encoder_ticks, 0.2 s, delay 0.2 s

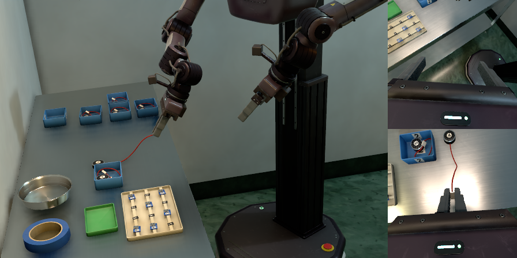R joints 34 8 -60 81 -42 -88 -54, 518 -3 96, 47 -25 -85, -49 -87 -1, 9. L joints 64 97 -85 120 -42 19 -131, 393 298 226, 26 -56 -79, -91 -42 1, 110. Torso joints 846. Base. Camera 1286 1303 792, -52 -75 -42, -80 59 -7
2438,2143,1368,2964,1574,1047,1434,9,2782,3155,1077,3411,1567,2264,560,110,846,0,0,2048

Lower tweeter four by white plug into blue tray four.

2484,2112,1579,2931,1483,1012,1303,0,2781,3155,1077,3411,1567,2264,560,110,846,0,0,2048
